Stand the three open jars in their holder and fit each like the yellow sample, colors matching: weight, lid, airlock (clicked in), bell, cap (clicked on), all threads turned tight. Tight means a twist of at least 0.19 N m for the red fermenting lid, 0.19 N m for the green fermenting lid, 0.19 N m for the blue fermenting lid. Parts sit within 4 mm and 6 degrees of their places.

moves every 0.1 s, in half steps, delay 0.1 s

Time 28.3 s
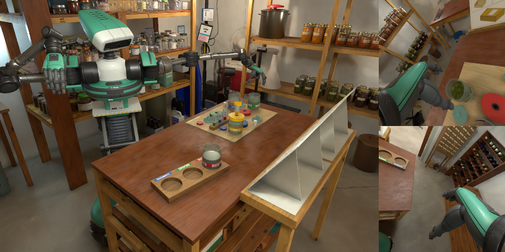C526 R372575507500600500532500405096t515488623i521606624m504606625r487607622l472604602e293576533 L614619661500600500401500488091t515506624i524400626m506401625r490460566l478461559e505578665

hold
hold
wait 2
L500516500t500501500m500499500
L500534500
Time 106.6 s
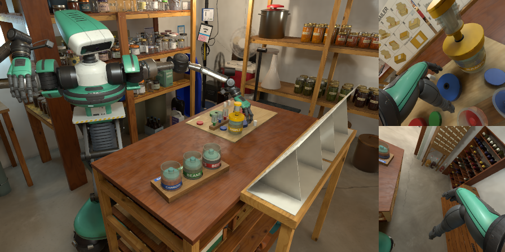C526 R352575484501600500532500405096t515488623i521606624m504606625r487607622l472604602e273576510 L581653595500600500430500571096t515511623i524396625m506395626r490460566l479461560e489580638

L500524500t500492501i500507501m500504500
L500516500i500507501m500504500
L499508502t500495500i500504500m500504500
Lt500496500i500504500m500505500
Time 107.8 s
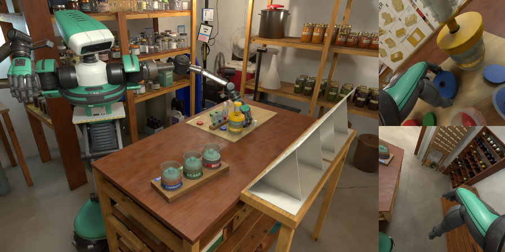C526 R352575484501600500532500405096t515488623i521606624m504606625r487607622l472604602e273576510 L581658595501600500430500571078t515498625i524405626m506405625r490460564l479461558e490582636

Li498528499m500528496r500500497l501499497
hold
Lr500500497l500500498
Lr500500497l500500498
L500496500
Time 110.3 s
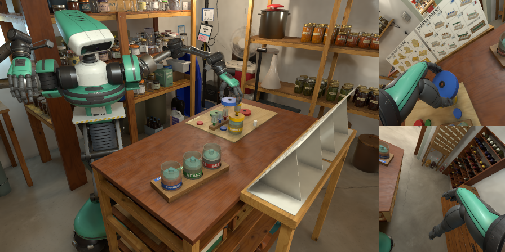C526 R352575484501600500532500405096t515488623i521606624m504606625r487607622l472604602e273576510 L552607553500600501417500556077t515497625i525406626m506405625r490458556l478459551e484557636

L441512411499488502500
L441512414499488502500t505450490i497528499r500499499
L451510427498490499500
L461506443498492499500
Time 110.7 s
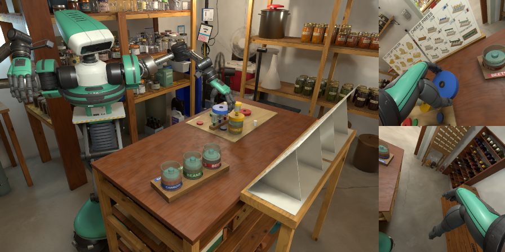C526 R352575484501600500532500405096t515488623i521606624m504606625r487607622l472604602e273576510 L540609533500600500412500548077t515497625i524406626m506405625r490458556l478459551e491562626

L466504449e532582451
L473504457500494500500e532640438
L478506464500492500500e518658427
L479506465499494502500e502618427
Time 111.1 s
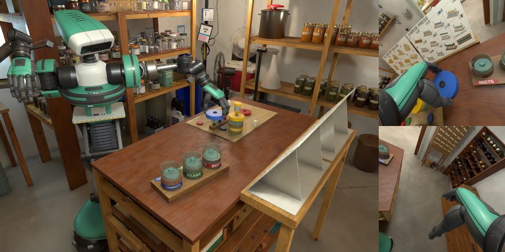C526 R351575484501600500532500405096t515488623i521606624m504606625r487607622l472604602e273576510 L533610522501600500410500544077t516498625i524406626m506405625r490457556l478459551e498582615

L475504461500496500500e498562439
L473502463501496498500e498530449
L467504452500494500500
L455508432500490500500
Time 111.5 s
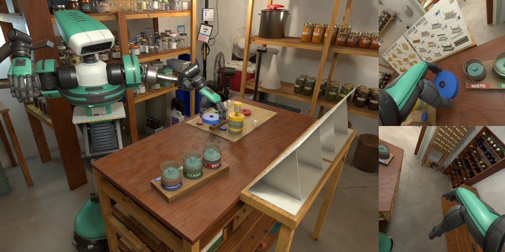C526 R352575484501600500532500405096t515488623i521606624m504606625r487607622l472604602e273576510 L527612513500600500408500539077t516498625i524406626m506405625r490457556l478459551e498599601

L443512415500488500500
L441512408500488500500
L439512410500488500500
L440510412498488499500
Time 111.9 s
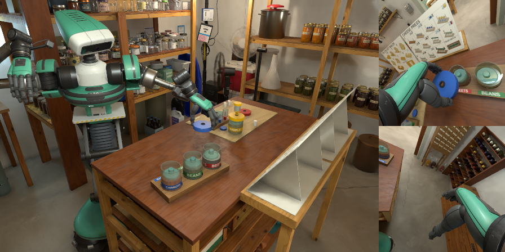C526 R352575484501600500532500405096t515488623i521606624m504606625r487607622l472604602e273576510 L516614496499600500405499532077t516498625i524406626m506405625r490457556l478459551e494606580

L440510412498488499500
L441512411500490500500t502450490
L441512411500490500500
L441512411498488499500
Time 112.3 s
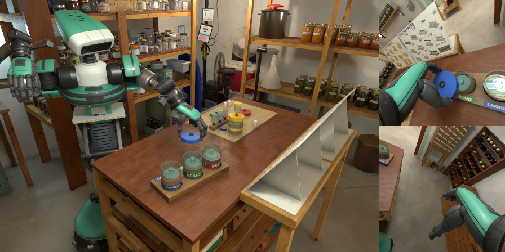C526 R352575484501600500532500405096t515488623i521606624m504606625r487607622l472604602e273576510 L503616476500600500403500523077t516498625i524406626m506405625r490457556l478459551e484606559

L441514414497488500500
L443516418499488502500
L455518432500490500500
L468522454
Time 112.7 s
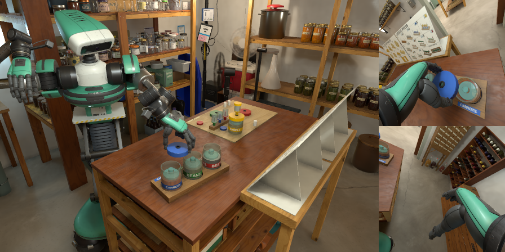C526 R352575484501600500532500405096t515488623i521606624m504606625r487607622l472604602e273576510 L490619457500600500401500514077t515498625i524406626m506405625r490457556l478459551e468601541

L485520475497498500500
L496510492
hold
hold
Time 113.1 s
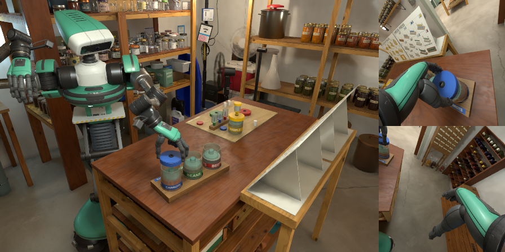C526 R351575484501600500532500405096t515488623i521606624m504606625r487607622l472604602e273576510 L485623450500600500401500511077t515498625i524406626m506405625r490457556l478459551e461599536

hold
L497510500
L494520501
L496524502
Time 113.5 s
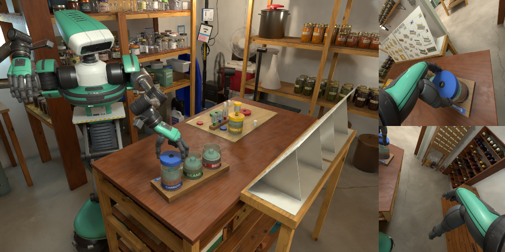C526 R351575484501600500532500405096t515488623i521606624m504606625r487607622l472604602e273576510 L485624450500600500401500511077t515498625i524406626m506405625r490457556l478459551e462600537

L499522502
L500518500
L500516500
L499512502
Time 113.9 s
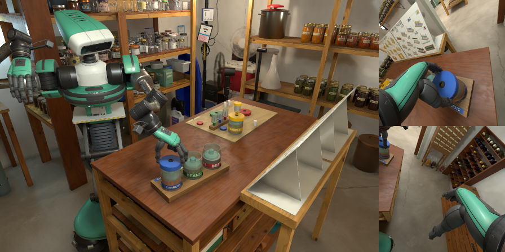C526 R352575484501600500532500405096t515488623i521606624m504606625r487607622l472604602e273576510 L485629450500600500401500511077t515498625i524406626m506405625r490457556l478459551e462602537

L499508502
L500504500
L500502500
L500502500
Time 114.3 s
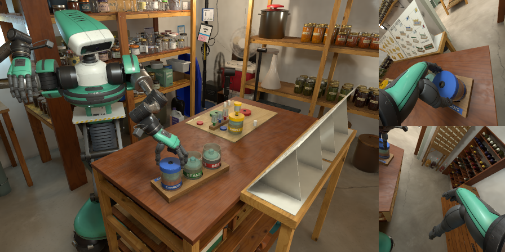C526 R352575484501600500532500405096t515488623i521606624m504606625r487607622l472604602e273576510 L485631451500600500401500511077t515498625i524406626m506405625r490457556l478459551e461603538

hold
hold
hold
L499502502
L499510502
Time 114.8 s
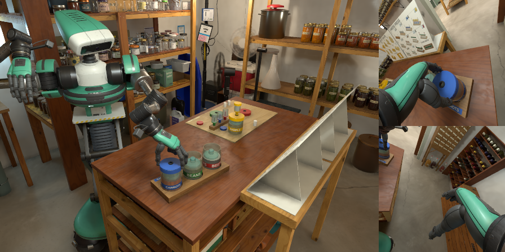C526 R352575484501600500532500405096t515488623i521606624m504606625r487607622l472604602e273576510 L485631450500600500401500511077t515498625i524406626m506405625r490457556l478459551e461603538

L502516501
L502520501
L502522501502522501500
L502520501502564501500
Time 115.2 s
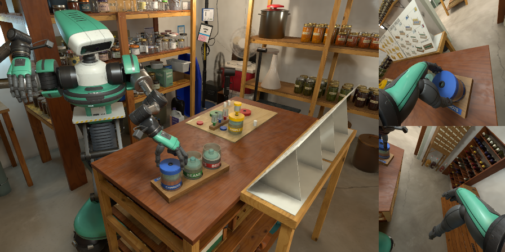C526 R351575485501600500532500405096t515488623i521606624m504606625r487607622l472604602e273576510 L484632450501600499401501511077t515498625i524406626m506405625r490457556l478459551e461604538

L500520503502594501500
L501520506503602500500
L501520506503604500500
L499520504502604501500
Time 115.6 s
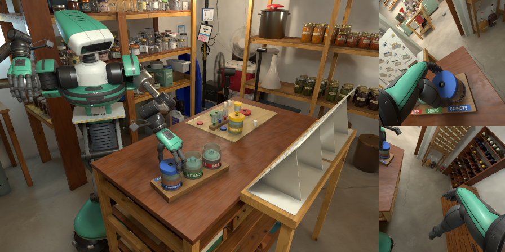C526 R351575485501600500532500405096t515488623i521606624m504606625r487607622l472604602e273576510 L484633451500600499424501565077t515498625i524406626m506405625r490457556l478459551e473611549

L499520504502604501500
L502522504500604500500
L503522505500604500500
L505522504503604500500
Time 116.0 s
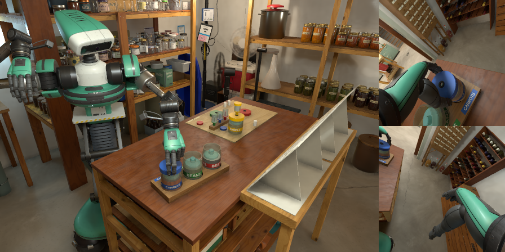C526 R351575485501600500532500405096t515488623i521606624m504606625r487607622l472604602e273576510 L484633451501600500492500600077t513497625i524406626m506405625r490457556l478459551e479611556

L504524501503604500500
L490498487495608493500
L500518497498574499500
L505526504505530504500
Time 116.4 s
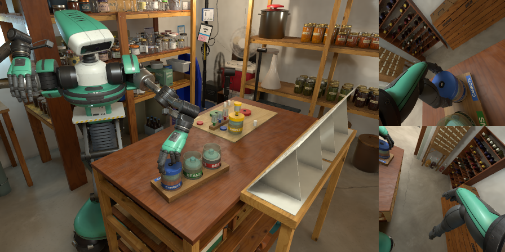C526 R351575485501600500532500405096t515488623i521606624m504606625r487607622l472604602e273576510 L484633451502600498565500576077t514498624i524407626m506406625r490457556l478459551e472599544

L505524507t504448490i497525499m500524497
hold
Lt505447489i498525499
L503502497502500501500t502472499i499513501m500513499
